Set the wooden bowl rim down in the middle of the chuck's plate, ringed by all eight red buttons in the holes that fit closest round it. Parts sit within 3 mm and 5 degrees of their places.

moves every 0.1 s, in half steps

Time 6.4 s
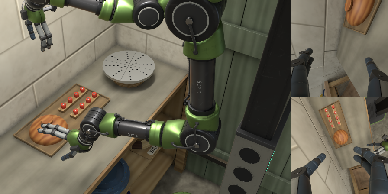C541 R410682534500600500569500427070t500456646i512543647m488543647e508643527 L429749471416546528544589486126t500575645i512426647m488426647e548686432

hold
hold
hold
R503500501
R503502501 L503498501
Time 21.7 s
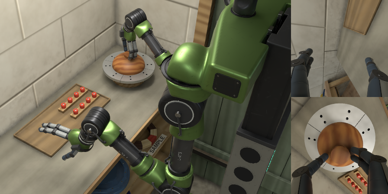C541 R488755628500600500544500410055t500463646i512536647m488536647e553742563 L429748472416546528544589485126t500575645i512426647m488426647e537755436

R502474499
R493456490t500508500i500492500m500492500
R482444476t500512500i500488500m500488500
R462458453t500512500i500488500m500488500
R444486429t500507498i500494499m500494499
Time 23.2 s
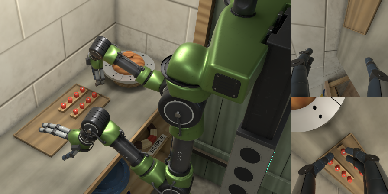C541 R452769586501600500543500410028t500477645i512522647m488522647e539740548 L429748471416546528544589485126t500575645i512426647m488426647e537755436

R468556459
R484544479
R496528493
R502516499
hold
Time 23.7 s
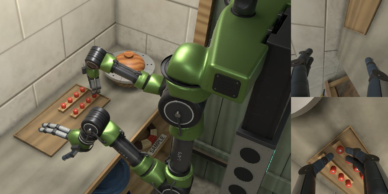C541 R449776582500600500543500410028t500477645i512522647m488522647e538740545 L429748471416546528544589485126t500575645i512426647m488426647e537755436

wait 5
R503500501
hold
hold
R503506501
R503514501
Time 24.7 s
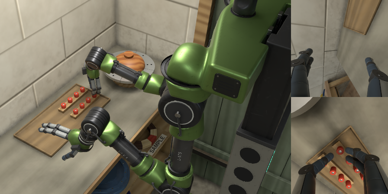C541 R449777583500600500543500410028t500477645i512522647m488522647e539740545 L429748471416546528544589485126t500575645i512426647m488426647e537755436

R503526501
R503530501
R502526499
R502518499
hold
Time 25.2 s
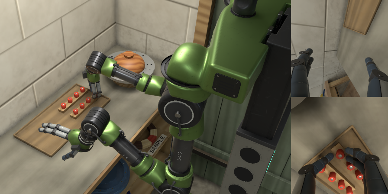C541 R450783583501600500543500410028t500477645i512522647m488522647e539741545 L429748471416546528544589485126t500575645i512426647m488426647e537755436

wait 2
Rt500504500i500496500m500496500
Rt500508500i500493500m500493500
Rt500503499i500497499m500497499
Rt500502500i500497500m500497500
Rt500504500i500495500m500495500
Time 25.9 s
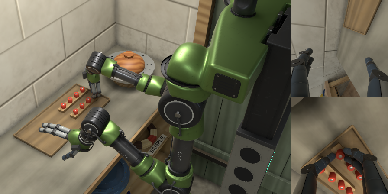C541 R449783583500600500543500410019t500482645i512518646m488517646e540741545 L429748471416546528544589485126t500575645i512426647m488426647e537755436

Rt500504500i500496500m500496500
Rt500502500i500495500m500495500
Rt500502499i500498499m500499499
Rt500505498i500496498m500496498
Rt500507497
Ri500495498m500495498
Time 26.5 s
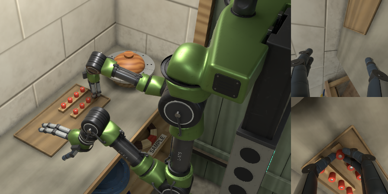C541 R449783583500600500543500410014t500484645i512515646m488515646e540741545 L429748471416546528544589485126t500575645i512426647m488426647e537755436

R503484501
R503468501m500495499
R506444506
R517426511
R537414528
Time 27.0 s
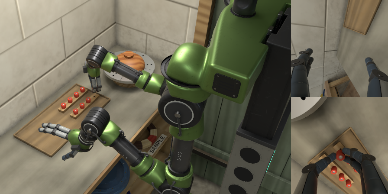C541 R451773584500600500543500410013t500484644i512515646m488515647e539740546 L429748471416546528544589485126t500575645i512426647m488426647e537755436

R561412546500502500500
R580416560
R589422567
R593432570
R598440574499502498500
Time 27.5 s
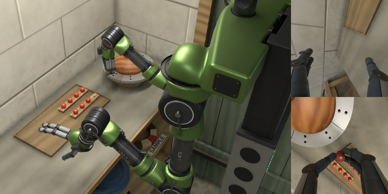C541 R468757597500600500542500409013t500485644i512515646m488514646e544742550 L429748471416546528544589485126t500575645i512426647m488426647e537755436

R601448578
R603454578
R604460580500502500500
R604464580
R607476581500504500500
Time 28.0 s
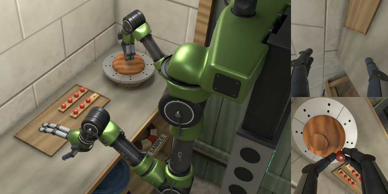C541 R489748614499600500541500409013t500485644i512515646m488514646e552744557 L429748472416546528544589485126t500575645i512426647m488426647e537755436

R607492581
R603516578
R595536572502502499500
R578550557
R558554541
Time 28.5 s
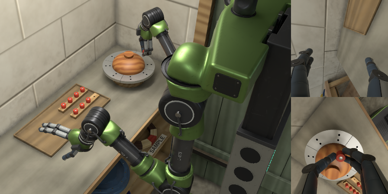C541 R509753629500600500539500408013t500485644i512515646m488514646e562747561 L429748472416546528544589485126t500575645i512426647m488426647e537755436

R534546523
R517534511
R506520501
R502512499
hold
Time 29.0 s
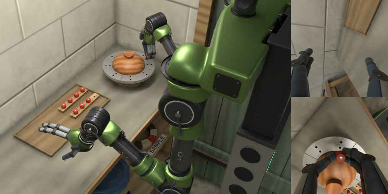C541 R512760632500600500539500408013t500485644i512515646m488514646e566749559 L429748472416546528544589485126t500575645i512426647m488426647e537755436

R502502499
hold
hold
R502518499
R501538497
R501544497
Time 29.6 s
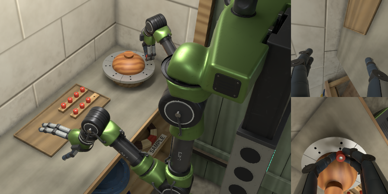C541 R512763632500600500539500408013t500485644i512515646m488514646e567749557 L429748472416546528544589485126t500575645i512426647m488426647e537755436

R501538497
R502526499
R502518499
R502514499
R502510499t500504499m500495498
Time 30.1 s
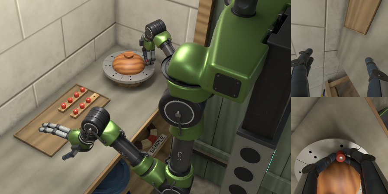C541 R512769632500600500539500408013t500485644i512515646m488514646e569750555 L429748472416546528544589485126t500575645i512426647m488426647e537755436

hold
R502502499
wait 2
Rt500502499i500498499m500498499
Rt500501500i500500501m500500501
Rt500498500i500502500m500502500
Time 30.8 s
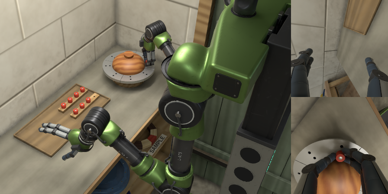C541 R512770632500600500539500408013t500484645i512515646m488514646e569750555 L429748472416546528544589485126t500575645i512426647m488426647e537755436

Rt500497500i500503500m500503500
Rt500496500i500505500m500505500
Rt500494500i500507500m500507500
Rt500493501i500507501m500508501
Rt500493501i500507501m500508501
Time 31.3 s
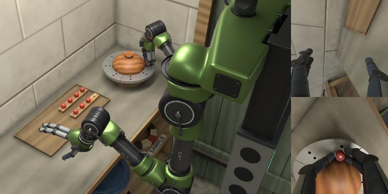C541 R512770632500600500539500408025t500478645i512520646m488520646e569750555 L429748472416546528544589485126t500575645i512426647m488426647e536755436

Rm500507501
Rt500496501i500505501
R501492497i500503500
R501474497t500503500i500498500m500498500
R498444497t500507498i500494499m500493499
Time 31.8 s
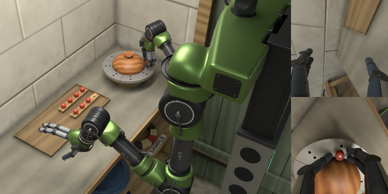C541 R512768631500600500539500408034t500474646i512525646m488525647e569750555 L429748472416546528544589485126t500575645i512426647m488426647e536755436

R493412493t500508498
R475400476500498500500t500499500i500501500m500501500
R448404453500494500500i500502501m500502501
R422428431500492500500
R405454416500492500500
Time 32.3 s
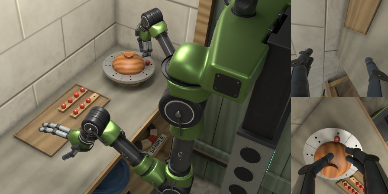C541 R505751625500600501541501409029t500476645i512522647m488522647e561747560 L429748472416546528544589485126t500575645i512426647m488426647e537755436

R397484407499490498500
R394506407498490501500
R394526407498490501500
R396538410498490501500
R398544409500490500500
